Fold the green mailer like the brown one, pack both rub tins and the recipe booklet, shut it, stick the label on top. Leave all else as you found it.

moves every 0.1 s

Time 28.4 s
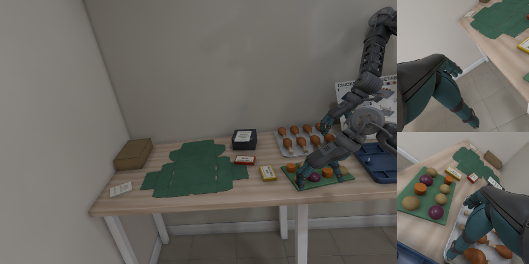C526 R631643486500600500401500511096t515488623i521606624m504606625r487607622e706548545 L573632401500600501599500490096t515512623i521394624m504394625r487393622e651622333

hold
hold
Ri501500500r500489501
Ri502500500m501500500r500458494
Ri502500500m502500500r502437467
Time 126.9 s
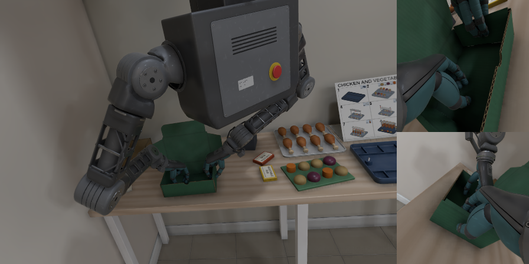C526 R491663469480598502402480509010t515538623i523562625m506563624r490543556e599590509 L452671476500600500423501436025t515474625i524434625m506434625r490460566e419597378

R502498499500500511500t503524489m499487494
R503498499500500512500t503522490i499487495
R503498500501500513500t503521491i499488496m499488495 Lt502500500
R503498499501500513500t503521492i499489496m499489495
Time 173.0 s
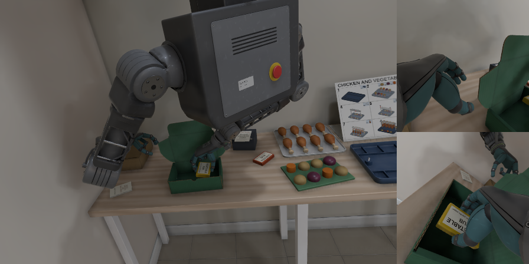C526 R480658475487599502402487513053t515512624i524580625m506580625r490543555e591593511 L422635507569572504471534411052t515487625i524420625m506420625r490460566e414594404

R498530501498500487500 L522509531
R499525500499500492500e483504502 L535509514
R501519500500500496500e490503501 L531507502
R501515500e495503498 L515503500
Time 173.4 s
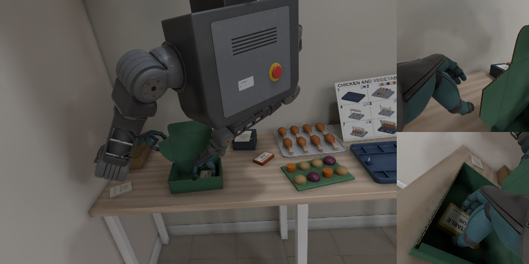C526 R480669476500600500401500513053t515512624i524580625m506580625r490543555e583595511 L434638515569572504470533411052t515487625i524419625m506420625r490460566e418596410

R500511501e499502496
R499509500
R501510500
hold
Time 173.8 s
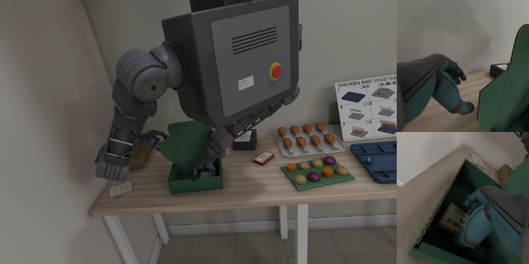C526 R480671476499600500401499513053t515511624i524579625m506579625r490543555e583595510 L434638515569572504470534411052t515487625i524419625m506420625r490460566e419596409

hold
L501500491
R502509500500500499500 L502500482e496501479
L502500476
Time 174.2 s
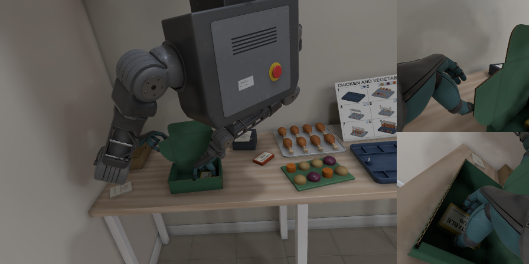C526 R479671476499600500401499513053t515511624i524579625m506579625r490543555e583595510 L435639512569572504470534411052t515487625i524419625m506420625r490460566e418597406

L501500478
L502501478
L503502478t502501500
L506502478
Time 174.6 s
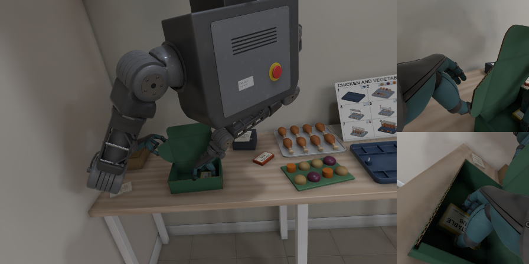C526 R479671476499600500401499513053t515511624i524579625m506578625r490543555e583596510 L435639503569572504470534411050t513485624i524419625m506420625r490460566e417597396

L509502480
L514500482t504503500
L517498485t504504500
L520496490t505505500
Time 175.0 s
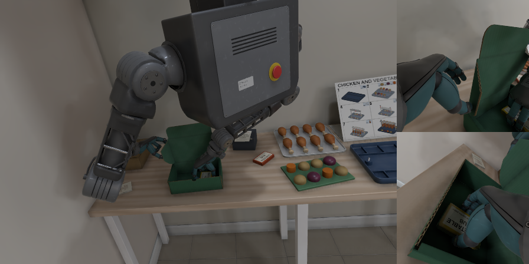C526 R479671476499600500401499513053t514510624i524579625m506578625r490543555e583596510 L440639496569572504470534411050t513485624i524419625m506420625r490460566e418597388

L520494495
L521494499t505503500
L518495502t505501500
L501495502
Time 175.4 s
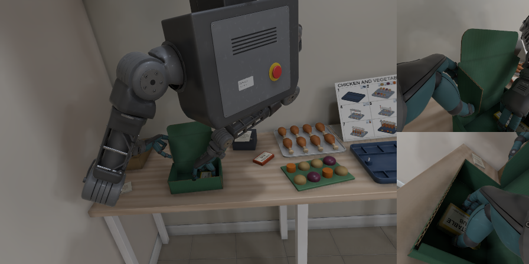C526 R479671476499600500401499513053t514511624i524579625m506578625r490543555e583596510 L447637496569572504470534411055t515490624i524419625m506420625r490460566e419598386

L480493503t504499501
L465487511t502498501
L465482521t501497501
L478487517t499497500
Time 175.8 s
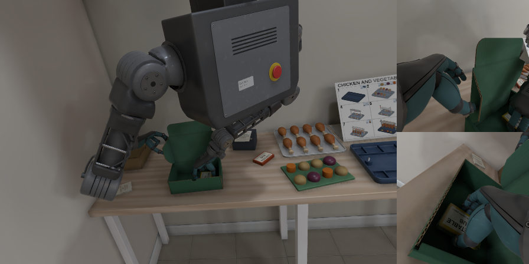C526 R479671476499600500401499513053t514510624i524579625m506578625r490543555e583596510 L437632500569572504470534411053t518488625i524419625m506420625r490460566e416596392

L491495507t497499500
hold
hold
R500500500500500500500 L500500499
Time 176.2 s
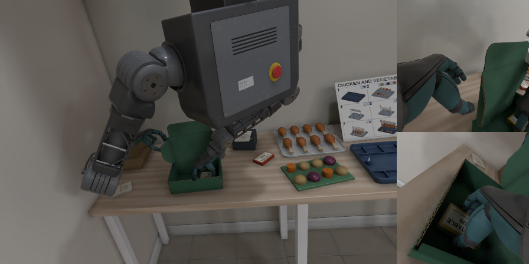C526 R479671476499600500401499513053t514511624i524579625m506578625r490543555e583596510 L435630502569572504470534411052t516487625i524419625m506420625r490460566e415596394

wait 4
R500500500
hold
hold
hold
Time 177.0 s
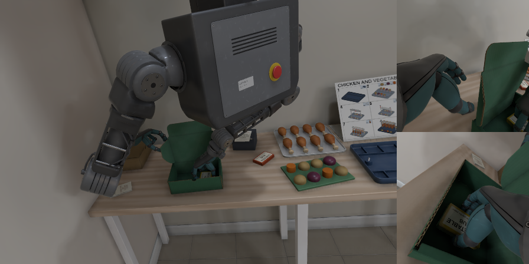C526 R479670476499600500401499513053t514511624i524579625m506579625r490543555e583596510 L435630502569572504470534411052t515487625i524419625m506420625r490460566e415596394

Rt502525496i499489498m500488497 L484502491501500503500t500506500i500494500m500494500
Rt501508500i500496500m500496500 L470505480501501506500t500516500i500484500m500484500
Rt500499500i500501500m500501500 L473507469501502511500
R500499500t500497500i500503500m500503500 L488509465502504515500t500509499
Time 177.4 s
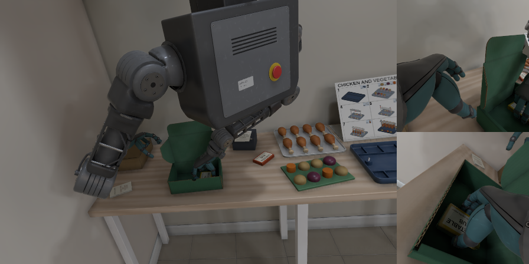C526 R479670476499600500401499513056t515509624i524580626m506580626r490543555e583596510 L426632495563577504467532411079t515500625i524406626m506406626r490460566e412593388

R502494500500500499500t500496500i500505500m500505500 L493511464502502518500
R503486500500500500500t500492500i500511500m500511500r500498504 L488513468500499518500
R502474499501500506500t500495500i500508500m500508500r500499505 L480514478498493515500
R504466498501500512500t500498500r500500506 L474514490496489511500
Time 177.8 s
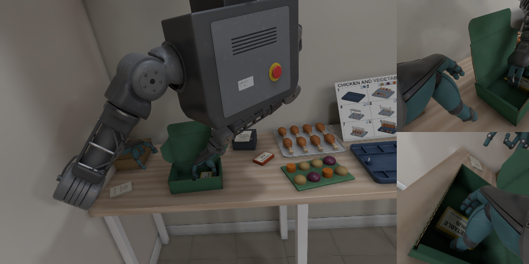C526 R480665476497600501401497513072t515502624i524590626m506589626r490542559e585594511 L419638483543590506461524411084t515503624i524404625m506404625r490460566e410588374

R507461497502500516500r500499506 L471515497495485509500
R511463496502500517500t500501500 L470515500495484509500
R525475492501500512500r500499503e538486495 L469514501495484509500
R540488490500500506500 L469514501495484508500
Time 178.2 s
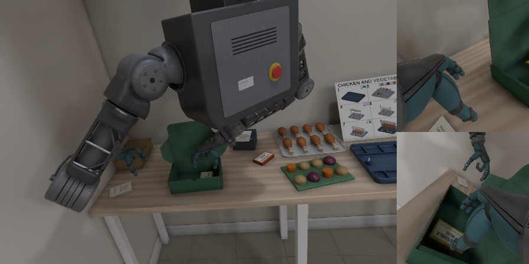C526 R484651474476597503404476513072t514503624i524590625m506590625r490541565e600590509 L407644482529595507479514403084t515503624i524404625m506404625r490460566e409585371

R549496489r500500501 L469514502496484508500
R551500488 L470515501495484508500
R551501490500501500500 L470515501495483508500
R551502495500503499500 L469514502495483509500
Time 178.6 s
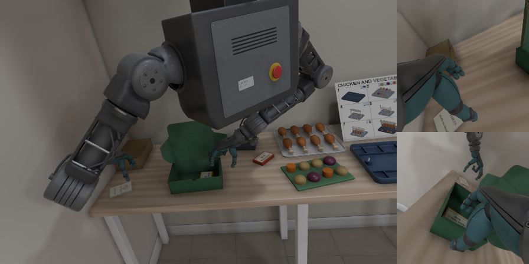C526 R505650469475597503404474513072t514503624i524590625m506590625r490541566e617580505 L393650483517598506501506400084t515503624i524404625m506404625r490460566e408585372

R547504505499508497500 L469515502495484509500
R542506516498513495500e523471501 L469515502495484508500
R535507525497516495500e515475504 L469514502495484508500
R531507528497517495500 L471513502496484508500
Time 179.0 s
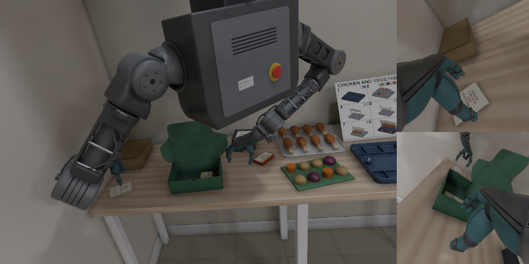C526 R523652474480598504406480529072t514503624i524590625m506590625r490541566e627568505 L380656484505600502523501403084t515503624i524404625m506404625r490460566e410588375

R528507529497517494500 L481509501497490506500
R527507530497517494500
R527507530498517494500
R527507529498517494500 L500500500500500500500
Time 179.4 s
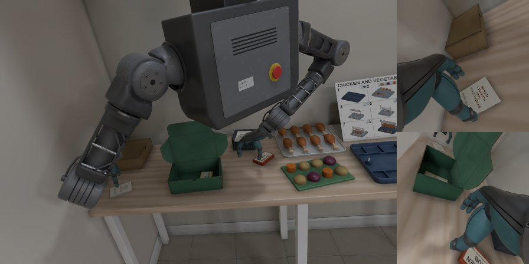C526 R535655486489599504415489551072t514503624i524590625m506590625r490541566e630560506 L375658484500600500532500405084t515503624i524404625m506404625r490460566e411590377

R527507529498517494500
R527508530497517494500 L500500500
R528508530497517494500
R526507528498516495500
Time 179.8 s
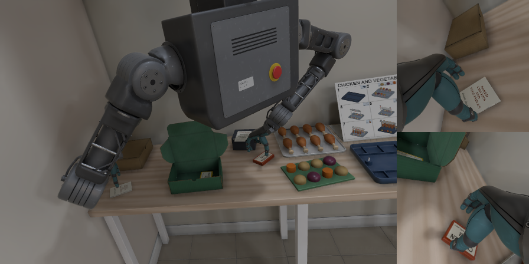C526 R547658497497600501429498571072t514503624i524590625m506590625r490541566e632554508 L375658484500600500532500405084t515503624i524404625m506404625r490460566e411590377

R517504518499511497500
hold
hold
hold
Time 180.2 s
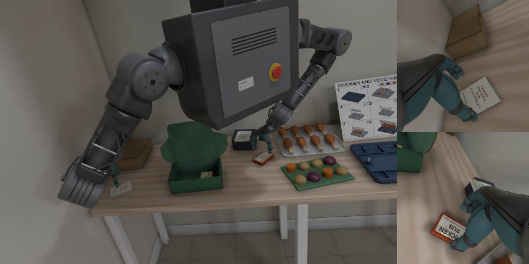C526 R551659502500600500437500577072t514503624i524590625m506590625r490541566e632551508 L375658484500600500532500405084t515503624i524404625m506404625r490460566e411590377

hold
hold
R500512499 L500509500t500501500i500499500m500499500
R501524499 L501518500
R502530498 L502523500
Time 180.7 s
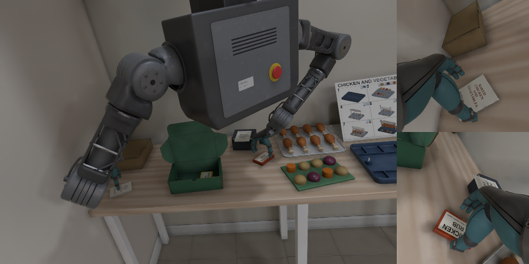C526 R551665501500600500436500577072t514503624i524590625m506590625r490541566e632555507 L376663484500600500532499405086t515504624i524403625m506403625r490460566e412591378

R502527499 L501522501
R501517500500499500500 L501522501
R500507500 L501520501
L501513500
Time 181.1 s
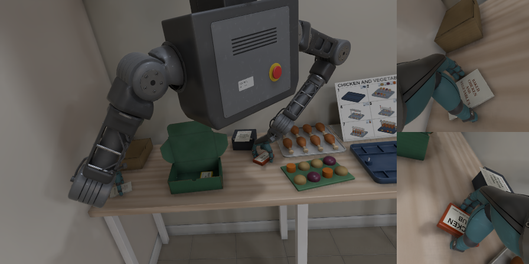C526 R552671501500600500436500577072t514503624i524590625m506590625r490541566e631560506 L376671485500600500532500405086t515504624i524403625m506403625r490460566e414594381

L500505500
hold
hold
Rt501506500i500494500m500494500 Lt500493500i500506500m500506500
Rt501513500i500488500m500488500 Lt500487500i500512500m500512500
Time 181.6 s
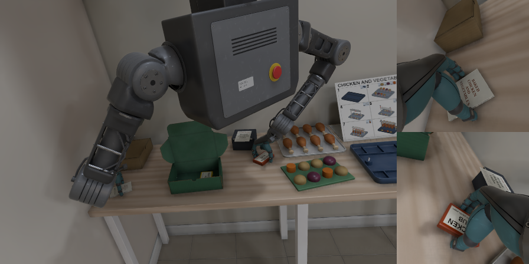C526 R551671501500600500436500577065t515506624i524587626m506587626r490541566e631560506 L376672485500600500532501405078t515500624i524407625m506405625r490460566e414594382

Rt500512500i500488500m500488500 Li500511500
Rt500501500i499500500m500499500 Lt500497500i500501500m500503500
Rt501514499i499496500m500495499r500500499 Lm500499500r500500498
Rt502529495i499489498m500489496r500500497
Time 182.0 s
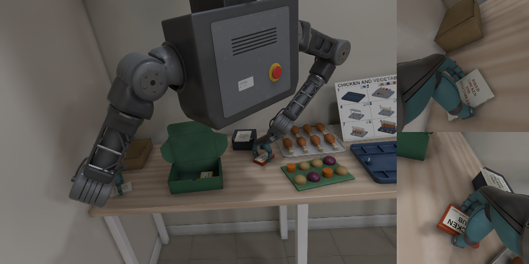C526 R551671501500600500436500577055t515512624i524582626m506582626r490541565e631560506 L376672485500600500532500405071t515496624i524410625m506410625r490460564e414594382

Rt503537491i499482497m500482495 Lt500496500i500502500m500502500r500500498
Rr500500497
Rt502537490i498479497m499480495r500500497
Lr500500499
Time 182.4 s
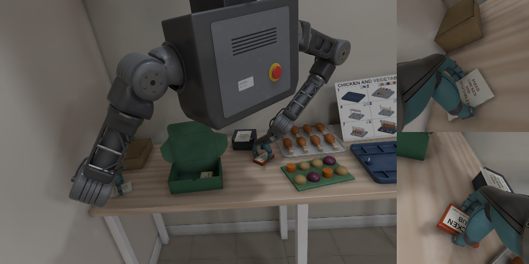C526 R551671501500600500436500577053t515514624i524581625m506581625r490541561e631560506 L376672485500600500532500405070t515495624i524410625m506410625r490460563e414594382

Rr500501497
hold
R501498500t503536491i499481497m500481495r500501497
R501486500500499500500t503534491
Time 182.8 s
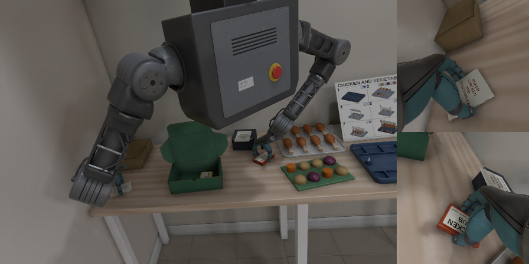C526 R552670501500600500436500577053t515513625i524581625m506581625r490542558e631560506 L376672485500600500532500405070t515495624i524410625m507410625r490460562e414594382

R499473499500498500500t502533492i499482497m500482496r500501498
R492469491501493502500t502532492i499483497m499483496
R483472482502488503500t502531493i498484498m499484496r500501499 L501500499
R476480474502485505500t502530493 L501488498
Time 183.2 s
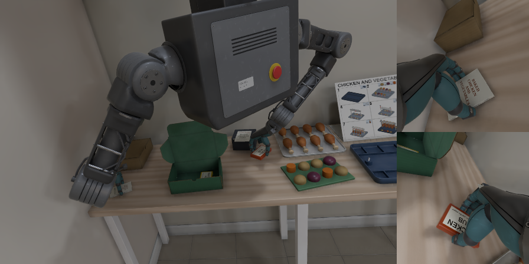C526 R547658497497600502427497568053t515513624i524581625m506581625r490543556e632554507 L376671485500600500532500405070t515495624i524410625m506410625r490460562e414594382

R472487471503484506500 L502475498
R470492468503483506500e494517498 L508466496500502500500
R470493468503482506500t502531493 L519467493500504500500
R470492469503482506500t502532492m500483496 L534477490500507500500
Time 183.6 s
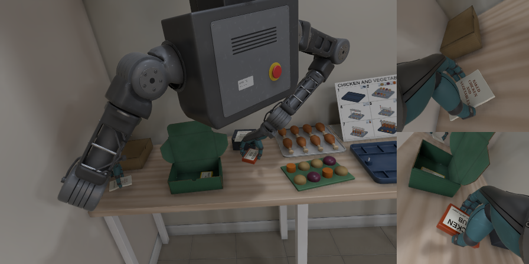C526 R534655485488599505413487548053t515513624i523581625m506581625r490543556e630560506 L381659482500600500528500404069t515495624i524411625m506411625r490460562e412590375

R471492468502483506500 L544486487500510500500
R471492468502483506500 L549491485500512500500
R470492470502483506500 L550491485500512499500
R465493473503483506500 L550491486500512499500
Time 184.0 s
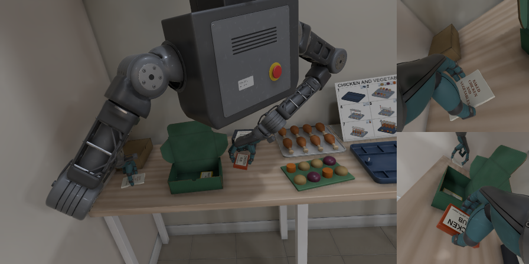C526 R521651472479598504406479526053t515513624i523581625m507581625r490543556e627568504 L401655476500600500513500401069t515495624i524411625m506411625r490460562e413586365

R460493478502485505500 L550491486500512499500
R454495490501490503500 L550491486500511500500
R450497501501495502500e466531508 L550492486499511500500
R448499509 L550492485499512500500
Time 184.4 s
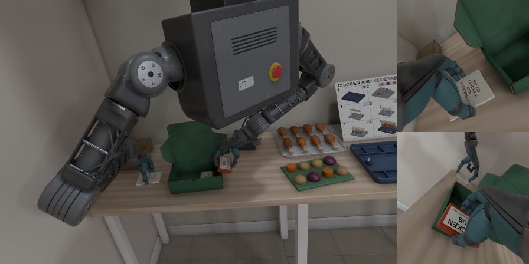C526 R502650469475597504404474513053t515513624i523581625m507581625r490543556e617581505 L422651470499600499496499400069t515495624i524411625m506411625r490460562e414584358

R448500511 L546492486500511499500
R448500512 L530495491500507499500
R452500511
R469499508 L500499501
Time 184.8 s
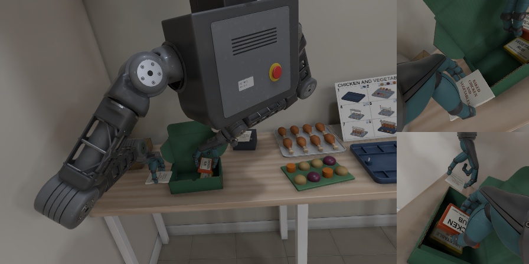C526 R481650474475597504404474513053t515513624i523581625m507581625r490543556e600591508 L432649466500600500488499401069t515495624i524411625m506411625r490460562e415582355

R488499503
hold
hold
hold
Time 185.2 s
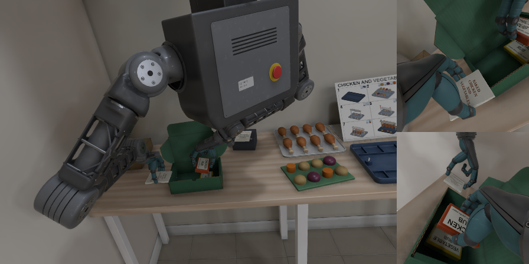C526 R480650474475597504404474513053t515513624i523581625m507581625r490543556e597592509 L432649466500600499488499401069t515495624i524411625m506411625r490460562e415582355

hold
R498511500499500493500
R495522501498499486500e473504510
R493528502498499482500e466504511
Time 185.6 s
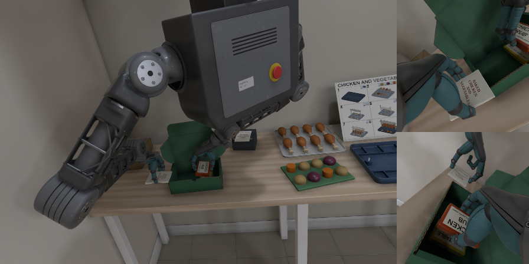C526 R480656475486599502402486513053t515513624i523581625m507581625r490543556e592593510 L432649466500600499488499401069t515495624i524411625m506411625r490460562e415582355

R496527502499500483500e469504507
R499524500499500489500
R500518500499500495500 Lt501496500i499502500m500502500
R501510500
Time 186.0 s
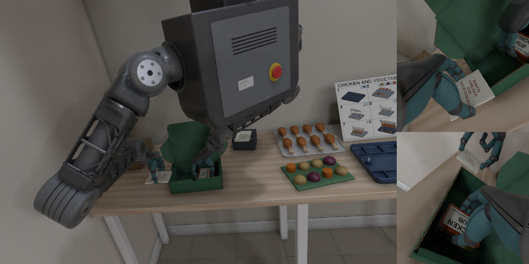C526 R480665475500600500401500513053t515513624i523581625m507581625r490543556e584594512 L432649466500600499488499401068t516495624i523411625m506411625r490460562e415582355

hold
hold
hold
Rt501516498i500492499m499491499
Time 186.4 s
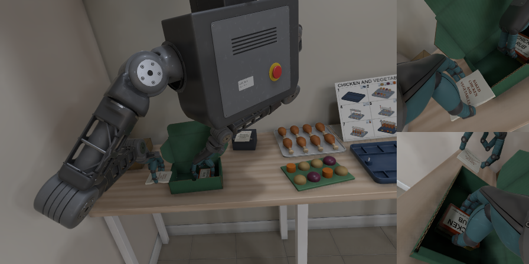C526 R480665475500600500401500513053t515513624i524581625m507581625r490543556e584595512 L432649466500600499488499401068t516494624i523411625m506411625r490460562e415582355

R500500500t501500500i500499500m500499500
Rt500498500i500502500m500502500
Rt500497500i500504500m500504500 Lt499497500i500502500
Rt500490500i500511500m500510500r500499502
